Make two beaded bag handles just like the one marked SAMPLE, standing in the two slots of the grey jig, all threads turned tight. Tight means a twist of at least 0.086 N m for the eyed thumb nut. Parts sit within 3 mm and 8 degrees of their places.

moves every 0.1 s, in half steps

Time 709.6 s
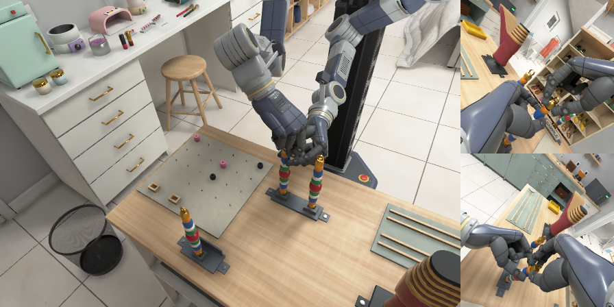C545 R517616364500600500568500427009t514533624i524556626m506559625r491540559l479539554e514604441 L518625365411517457457500590005t515466624i515437625m507455563r490457556l478458551e579609483

R503498501500600500500i498493498r499501497l500501498
R503498501500598500500
R503498501500598500500t503514496l500501499
R503500501500600500500
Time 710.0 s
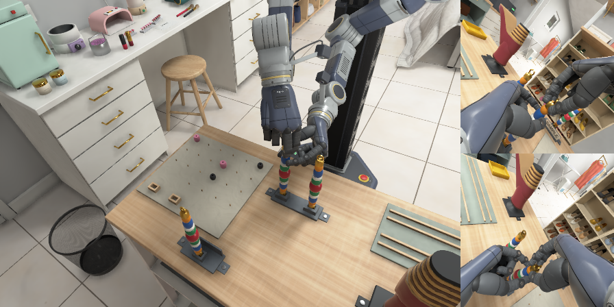C545 R517616364500600500499500400009t514534624i524556626m507559625r490541557l479540552e523613448 L518625365411517457457500590005t515466624i515437625m507455563r490457556l478458551e579609483

R504500500501600502500r500501499l500501499
R504498500501598502500
R504498500501598502500
R503500501502600499500
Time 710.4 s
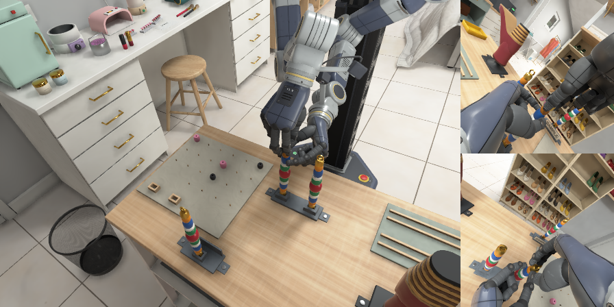C545 R517616364500600499430500429009t515534624i524556626m507559625r490542556l478541551e531613446 L518625365411517457456500590005t515467624i515437625m507455563r490457556l478458551e579609483

R503500501502600499500
R503498501503600501500
R503498501503600501500
R503498503503590501500
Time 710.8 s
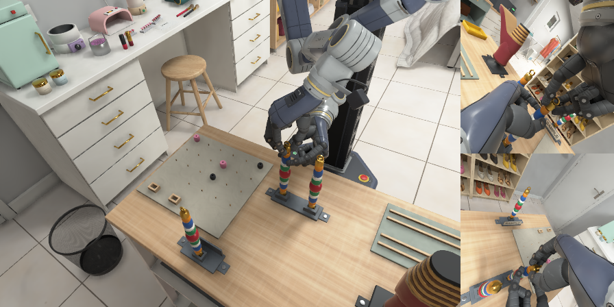C545 R517616364500600500400500497009t515534625i524556626m507559625r490542556l478541551e539600437 L518625365411517457456500590005t515467624i515437625m507455563r490457556l478458551e579609483

R503498503501570502500
R503498503500546500500t501508498i499496499m500496499r500501500
Rt500501500i500499500m500499500r500500499
R502498504500504500500t500499500i500501500m500501500r500499500
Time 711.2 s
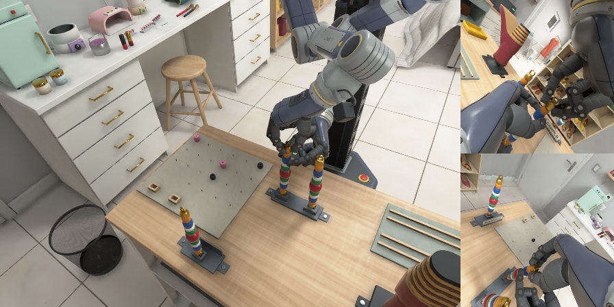C545 R518615364499600500403499525011t515533625i524557627m507560626r490542556l478541551e541589431 L518625365411517457456500590005t515467624i515437625m507455563r490457556l478458551e579609483

Rt500497500i500502500m500502500r500499500
Rt500496499i500503499m500503499
Rt500494500i500508499m500506499r500500502l500499501
Rt500497500i500509499r500499506l500499503
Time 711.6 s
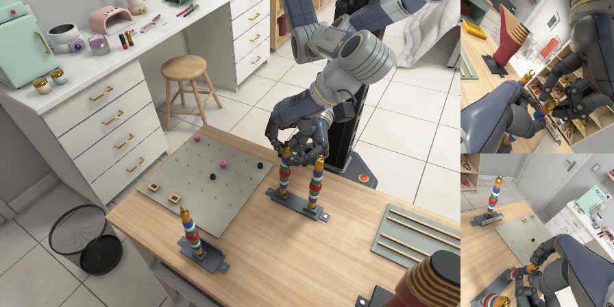C545 R518615364499600500403499525022t515528624i524564626m507565625r490541557l478541552e541590431 L518625365411517457456500590005t515467624i515437625m507455563r490457556l478458551e579609483

Ri499506499m499502500r500499504
Ri499501500r500500503l501499506
Rr500500502
Ri500498500l500500503
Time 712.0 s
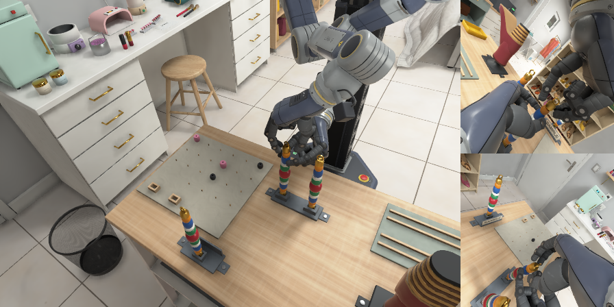C545 R518615364499600500403499525024t515527625i524566625m506566625r490540562l479539558e541590431 L518625365411517457456500590005t515467624i515437625m507455563r490457556l478458551e579609483

Rr500500502l500500502
Rr500500502
Rr500500502
Rr500500502
R501500502500490500500r500500502
R501500502500470500500
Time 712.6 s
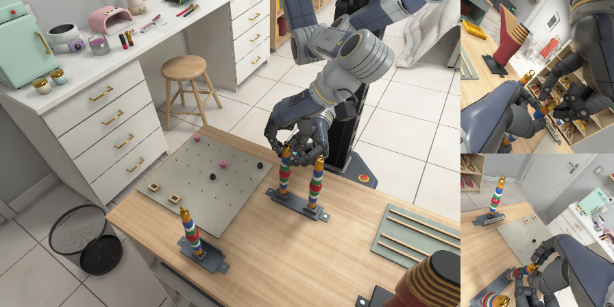C545 R518616364499600500402499518023t515527625i524566625m506566625r490540566l478539559e541591432 L518625365411517457456500590005t515467624i515437625m507455563r490457556l478458551e579609483

R501500502499446498500
R499498503499422498500
R499498503500406500500
R499500503501402502500
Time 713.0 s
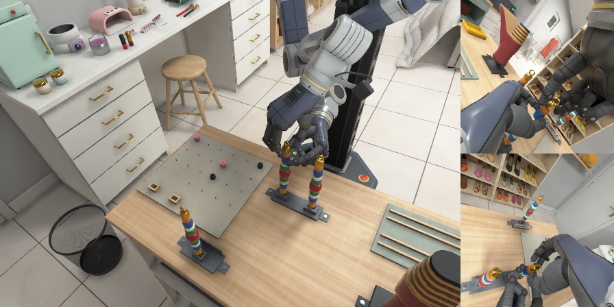C545 R518615364500600500409500458023t515527625i524566625m506566625r490540566l478539559e537605440 L518625365411517457456500590005t515467624i515437625m507455563r490457556l478458551e579609483

R499500503500402500500
R501498502500400500500
R501498502500400500500
R501500502500400500500
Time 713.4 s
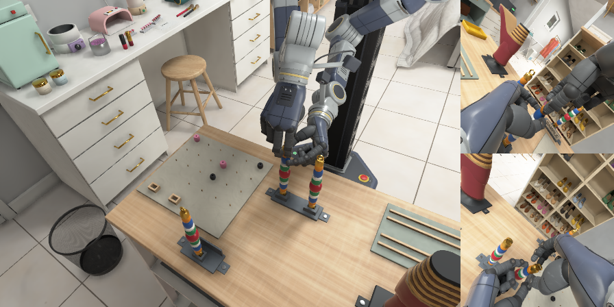C545 R518616364499600500464500407023t515527625i524566625m506566625r490540566l478539559e529614447 L518625365411517457456500590005t515467624i515437625m507455563r490457556l478458551e579609483

R498500501500400500500 Lt501487496
R498498501499402498500
R500498500501402497500
R501498502502400499500
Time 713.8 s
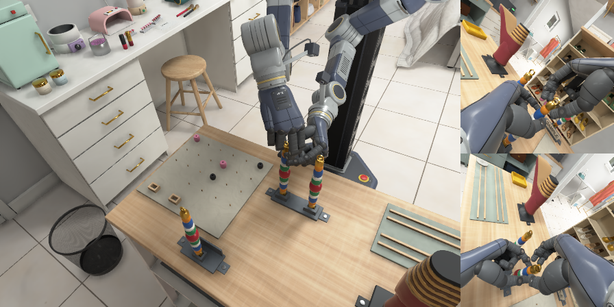C545 R517616364499600500539501408023t515527625i524566625m506566625r490540566l478539559e520612446 L518625365411518457456500590006t515467624i515437625m507455563r490457556l478458551e579609483

R499498503502400499500
R499498503501400497500
R501498502501402497500
R501498502499408498500
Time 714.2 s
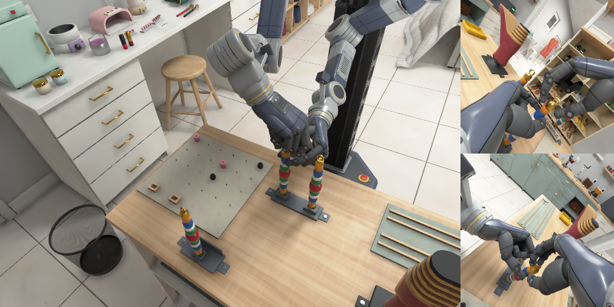C545 R517616364499600500591501460023t515527625i524566625m506566625r490540566l478539559e512599438 L518625365411518457456500590006t515467624i515437625m507455563r490457556l478458551e579609483

R501498502500416500500t500506500i500496500m500495500
R501498502500432500500
R503498501500450500500t500505500i500496500m500495500
R502498504500472500500t500505500i500495500m500495500
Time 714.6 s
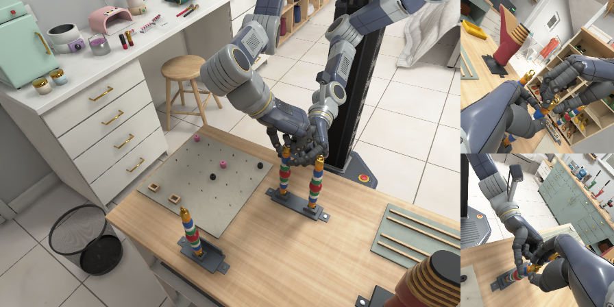C545 R517615364500600500600500505014t515532625i524561625m506561625r490540566l478539559e509580431 L518625365411517457456500590005t515467624i515437625m507455563r490457556l478458551e579609483

Rt500501500m500495500
Ri500495500m501500500
R501500502t500506499i500499500m500499499
Rt501512497i499498499m500497498r500500498l500500499
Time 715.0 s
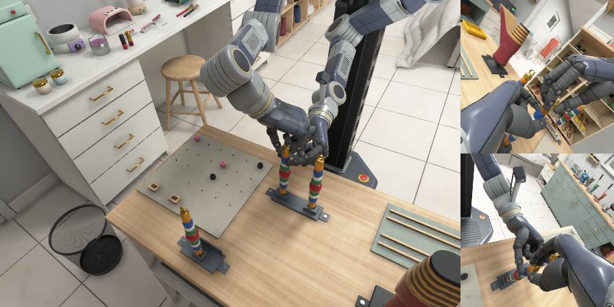C545 R517615364500600500600500506011t515533625i524559626m506560626r490540566l478539559e509578430 L518625365411518457456500590006t515467624i515437625m507455563r490457556l478458551e579609483

R503500501500506500500t501515495i499497498m500494497r500500497l501500497
R503500501500524500500t501511497m500494498
R502498504500546500500t501509497r500500497l501501497
R502498504498568501500r500500497
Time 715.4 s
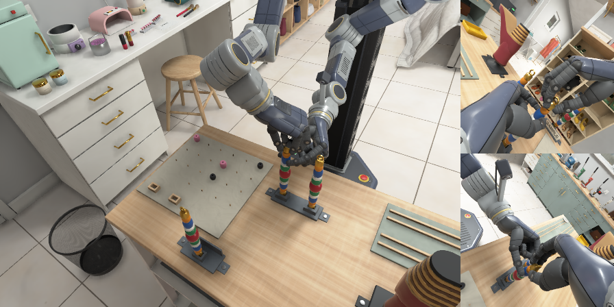C545 R517615364499600500598501481010t515534625i524559625m507560626r490540562l479540556e509587433 L518625365411517457456500590006t515467624i515437625m507455563r490457556l478458551e579609483

R503500501498584501500t501511497i499496499r500500497l500500498
R503498501500592500500t501512496i499495498m499494497r500500497l500500498
R503498503500596500500t501513496m499493497l500500498e539570538
R503500501500600500500t501514496i499494498r500501497l500501498
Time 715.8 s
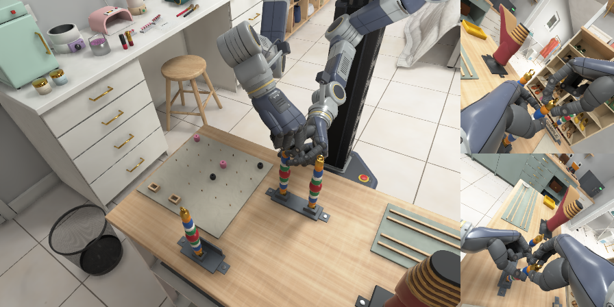C545 R517616364500600500561500421009t516535624i524558625m506559625r490540559l479540553e515605442 L518625365411517457456500590006t515467624i515437625m507455563r490457556l478458551e579609483

R503498501500600500500l500501498
R503498501500598500500
R504498500500598500500r499501499l500501499
R504498500501600502500
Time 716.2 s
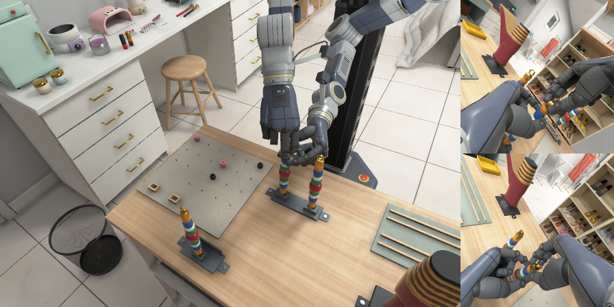C545 R517616364501600500489500401008t516535625i524558625m506559625r490541557l478542551e523614448 L518625365411517457456500590006t515467624i515437625m507455563r490457556l478458551e579609483

R504500498501600502500
R502500499501600502500t500513495r500501499
R503498501501600502500
R503498501501600502500
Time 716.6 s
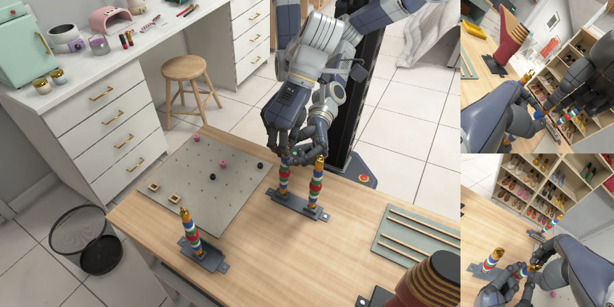C545 R517616364500600499423500436008t516535624i524558625m506559625r490542556l478542551e532612446 L518625365411517457457500590006t515467624i515437625m507455563r490457556l478458551e579609483

R503498501501600502500
R503498501503600501500
R503498501500598500500
R503498501500580500500
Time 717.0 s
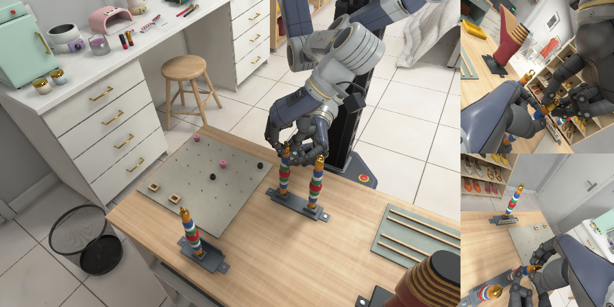C545 R518616364500600500400500505008t516535624i524558625m506559625r490542556l478542551e539598436 L518625365411517457456500590006t515467624i515438625m507455563r490457556l478458551e579609483

R503498503500556500500t500510497i499496499m500495498r500501500
R502498504500532500500t500504499i499498499m500498499
Rt500499500i500501500m500501500r500499500
Rt500498500i500502500m500502500r500499500
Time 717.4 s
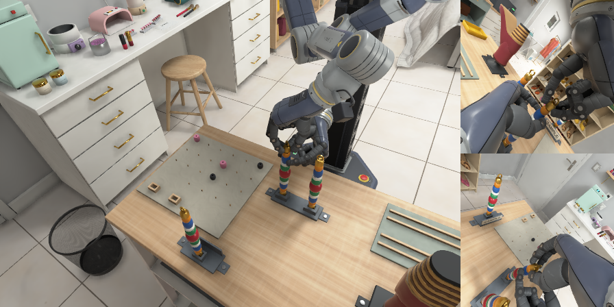C545 R518616364500600500403500525011t516534625i524560625m506560625r490542556l478542551e541590431 L518625365411517457456500590006t515467624i515438625m507455563r490457556l478458551e579609483

Rt500497500i500503500m500503500
Rt500496500i500504500m500504500
R501498502t500496500i500505500m500504500r500498502l500500502
Rr500499506l501498505
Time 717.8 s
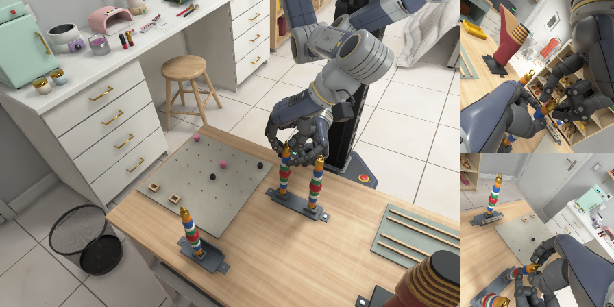C545 R518615364500600500403500525020t515529624i524565625m506565625r490541558l478542552e541590432 L518625365411517457456500590006t515467624i515438625m507455563r490457556l478458551e579609483

Rt500498500i499502500r500499506l500499503
Rm501501500l500498505
Rr500500502l500499504
Rr500500502l501499503
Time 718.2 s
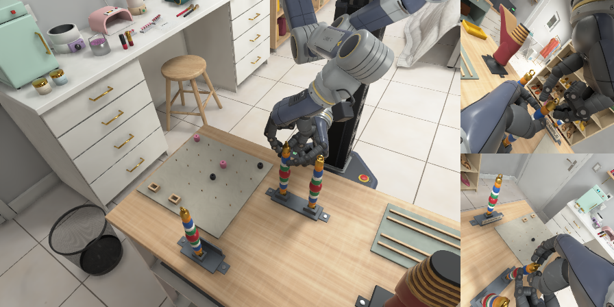C545 R518615364500600500403500525023t515528624i523566625m507566625r490540563l478539558e541590432 L518625365411517457456500590006t515467624i515438625m507455563r490457556l478458551e579609483

Rr500500502l501500502
Rr500500502
Rr500500502
R501500502500498500500
R501500502500482500500
R499498503500460500500
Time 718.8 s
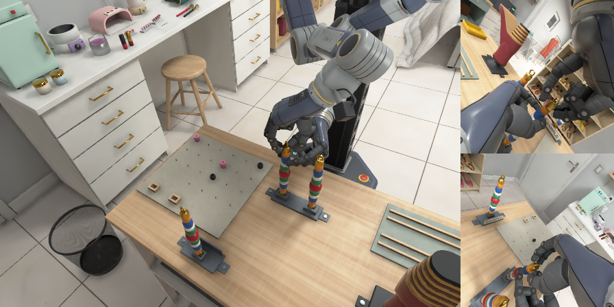C545 R518616364500600500402500519023t515528624i523566625m507566625r490540566l479539560e540592432 L518625365411517457456500590006t515467624i515438625m507455563r490457556l478458551e579609483

R499498503500432500500
R499500503500410500500
R501500502500402500500
R501500502500402500500
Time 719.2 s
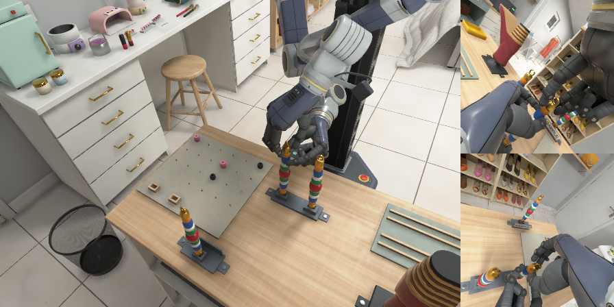C545 R517616364500600500409500458023t515528624i523566625m507566625r490540566l479539560e536607441 L518625365411517457456500590006t515467624i515438625m507455563r490457556l478458551e579609483

R501498502500402500500
R501498502500400500500
R499498503500400500500
R499500503499400498500
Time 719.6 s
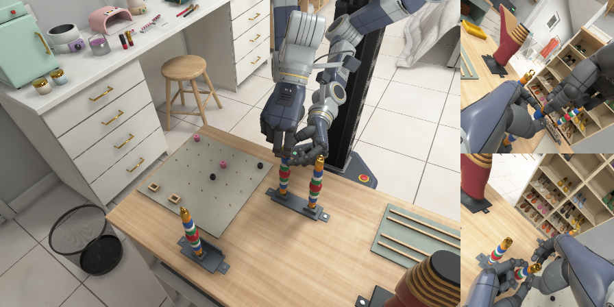C545 R517615364499600501464500407023t515528624i523566625m507566625r490540566l479539560e528614448 L518625365411517457456500590006t515467624i515438625m507455563r490457556l478458551e579609483

R500500500499400498500
R500498500499402498500
R501498502500402500500
R501498502500400500500
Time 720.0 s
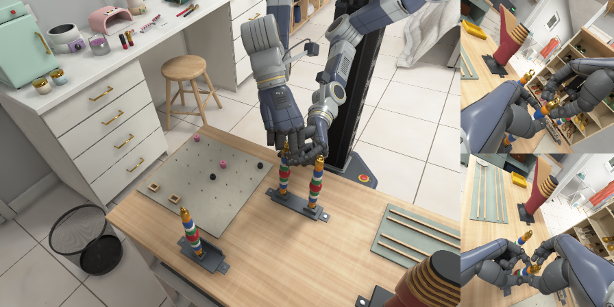C545 R517616364499600500539500408023t515528624i523566625m507566625r490540566l479539560e519611446 L518625365411518457456500590006t515467624i515438625m507455563r490457556l478458551e579609483

R500498500501400497500
R498498501501400497500
R499498503502404499500
R501498502500408500500t500502500i500499500m500498500
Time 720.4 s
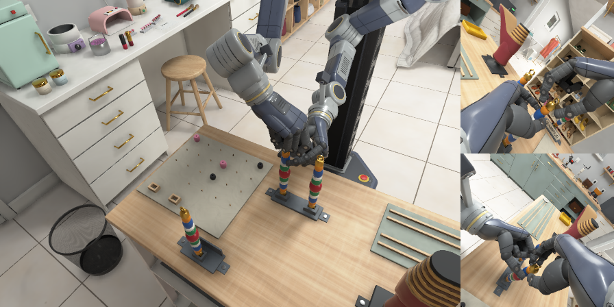C545 R517616364499600500592501460023t515528624i523566625m507566625r490540566l479539560e510596437 L518625365411518457456500590006t515467624i515438625m507455563r490457556l478458551e579609483

R501498502500422500500t500505500i500496500m500495500
R502498504500440500500m500495500
R503498503500464500500t500505500i500496500m500494500
R503498503500486500500t499505500i500496500m500494500
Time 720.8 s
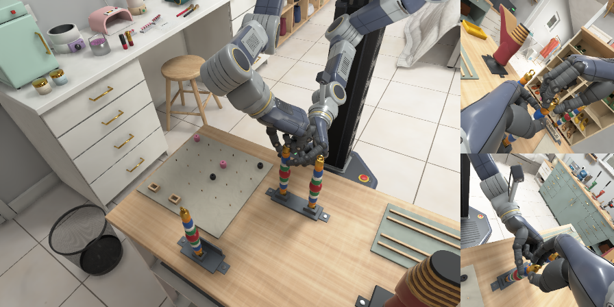C545 R517615364500600500600500505014t516532625i523562625m507561626r490540566l479539560e509579430 L518625365411517457456500590006t515467624i515438625m507455563r490457556l478458551e579609483

Rt499500500i500496501m500499500
R501500502i500496500
Ri500494500
Ri500493499
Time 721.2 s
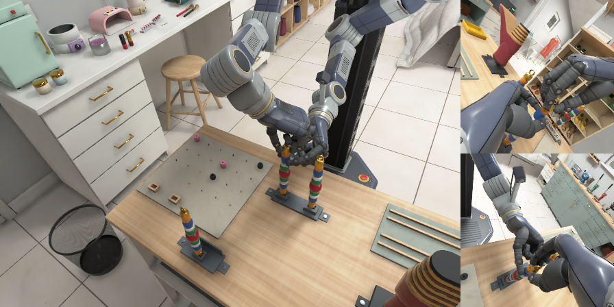C545 R517615364500600500600500507012t515531625i524558626m507560626r490540566l479539560e509578430 L518625365411517457456500590006t515467624i515438625m507455563r490457556l478458551e579609483

R501500502500516500500t500507498i500498499m500497499
R501500502500538500500t501513497i499497498m499494498r500500497l500500498
R502500504498560501500t501513496
R502498504498578501500t502511497i499496498r500500497l501500497
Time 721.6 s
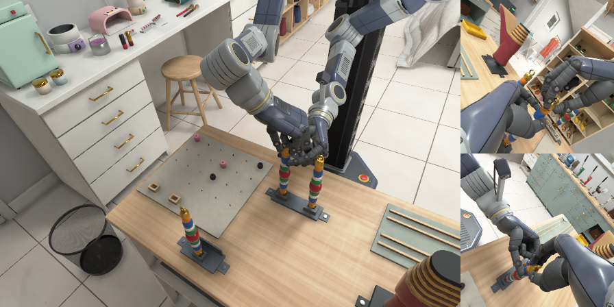C545 R517616364499600500598501479009t514534624i524557625m506559626r490540564l479539558e509590434 L518625365411517457456500590006t515467624i515437625m507455563r490457556l478458551e579609483

R503498503500590500500t502511497i499494498m500494497r500500497e529586540
R503500501500596500500t502511497i498493498r500500497l501500498
R503498501500598500500t503513496m500493497r500500497l500500498
R503498501500598500500r500500497l500500498
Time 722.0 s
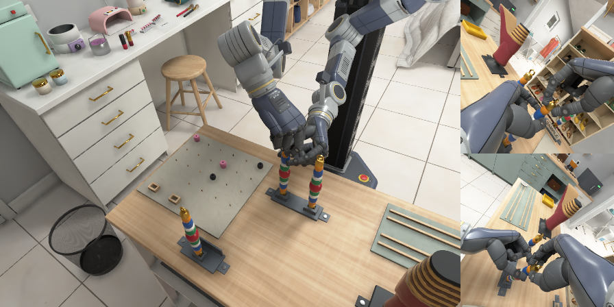C545 R517616364500600500560500420009t514534624i524557626m506559625r490540561l479539555e516607443 L518625365411517457456500590006t515467624i515438625m507455563r490457556l478458551e579609483

R503498501500600500500l500500498
R504498500500600500500i499493497r500501497l500501498
R504500500500598500500
R504498500501598502500
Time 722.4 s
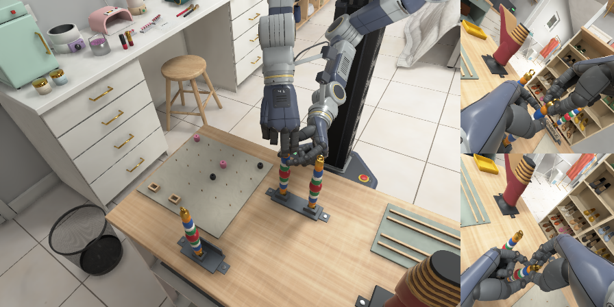C545 R517616364501600500487500401008t515534624i524556625m506558625r491541557l479540553e524614449 L518625365411518457456500590006t515467624i515438625m507455563r490457556l478458551e579609483

R503498501501600502500r499501499l500501499
R502498499501600502500
R503498501501600502500
R504498500501600502500r500502499l500501499
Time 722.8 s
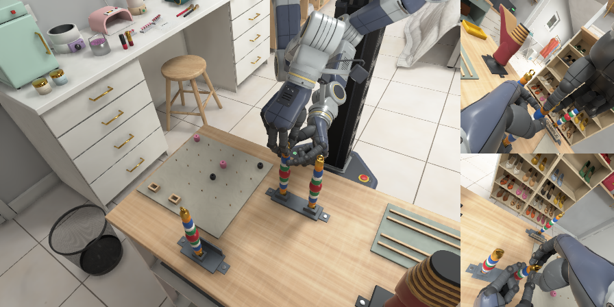C545 R517616364500600499422500437008t515534624i524557625m506558625r490542557l478541552e532611444 L518625365411517457456500590006t515467624i515438625m507455563r490457556l478458551e579609483

R504498500503600501500
R503498501502600499500
R503498501500588500500
R502498504501568502500
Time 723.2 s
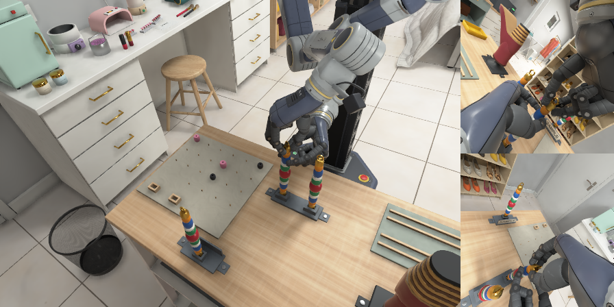C545 R517616364500600500400500506008t515534624i524557625m506558625r490543556l478542551e539596434 L518625365411517457456500590006t515467624i515438625m507455563r490457556l478458551e579609483

R502498504501542502500t501507498i499496499m500497499
R502498504500518500500t499500500i500499500m500501500
Rt500498500i500501500m500502500
Rt500497500i500502500m500503500
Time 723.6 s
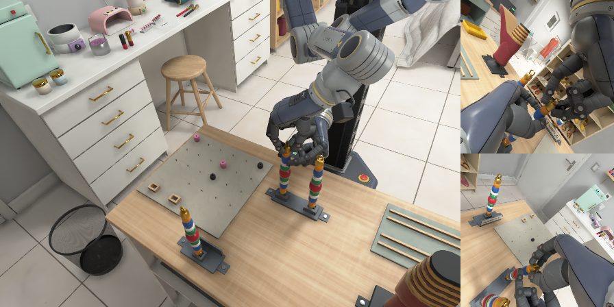C545 R518616364499600500403499525011t515533625i525558626m506560626r490543556l478542551e540589431 L518625365411517457456500590006t515467624i515438625m507455563r490457556l478458551e579609483

R501498502t500496500i500504500m500503500
Rt500495500i500507500m500505500r500499502l500499501
Rt500497500i500507499r500496504l501498505
Ri499504500r500499505l500499503
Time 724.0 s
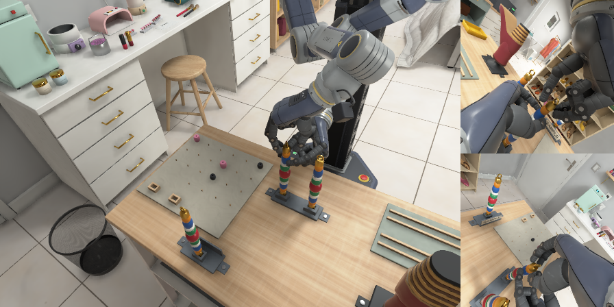C545 R518615364500600500403499525022t515528624i525565625m506565626r490541558l478541553e540589431 L518625365411517457456500590006t515467624i515438625m507455563r490457556l478458551e579609483

Ri499501500r500499503l501498505
Rr500501504l500499504
hold
Rr500501503l500500502
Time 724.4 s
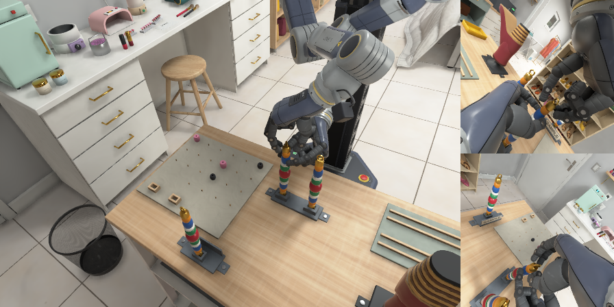C545 R518615364500600500403500525023t515528624i524566625m506566626r490541563l478539558e540589431 L518625365411517457456500590006t515467624i515438625m507455563r490457556l478458551e579609483

Rr500500502
Rl501500501
Rr500499501
R501500502500488500500r500499501
R501500502500468500500
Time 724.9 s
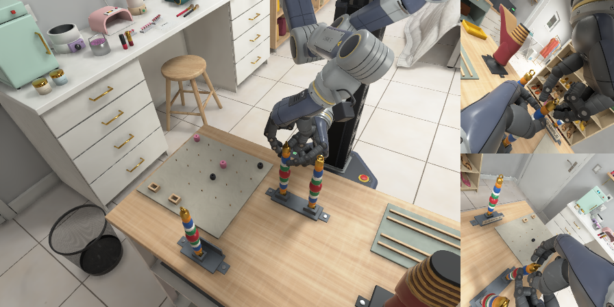C545 R518615364500600500402500521023t515528624i524566625m506566626r490541565l479539559e540591432 L518625365411517457456500590006t515467624i515438625m507455563r490457556l478458551e579609483

R501500502500444500500
R499498503499418498500
R499498503500404500500
R499500503500402500500
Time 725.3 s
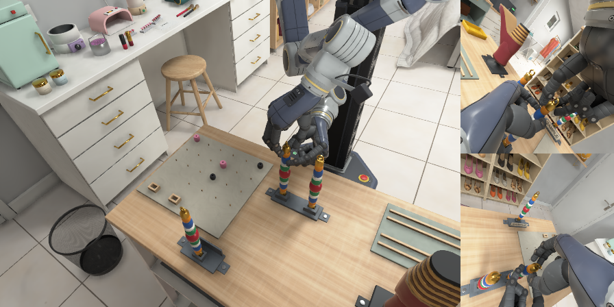C545 R518615364500600500406500465023t515528624i524566625m506566626r490540566l479539559e536605440 L518625365411517457456500590006t515467624i515438625m507455563r490457556l478458551e579609483

R501500502500402500500
R501498502500400500500
R499498503500400500500
R499498503500402500500
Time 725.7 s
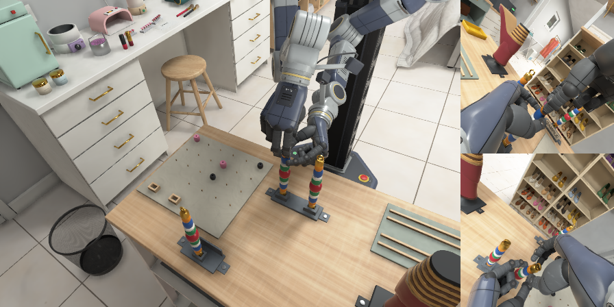C545 R517616364499600501457500410023t515528624i524566625m506566626r490540566l479539559e528614447 L518625365411517457456500590006t515467624i515438625m507455563r490457556l478458551e579609483

R501500502499402498500
R500500500499400498500
R498498501499400498500
R501498502502400499500
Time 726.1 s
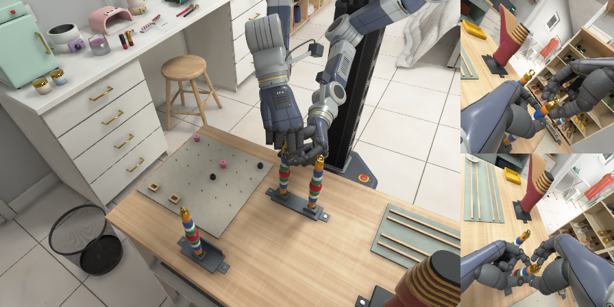C545 R517616364499600500532500405023t515528624i524566625m506566626r490540566l479539559e519612447 L518625365411518457456500590006t515467624i515438625m507455563r490457556l478458551e579609483

R501498502502400499500
R501498502501400497500
R501498502499402498500
R501498502500406500500
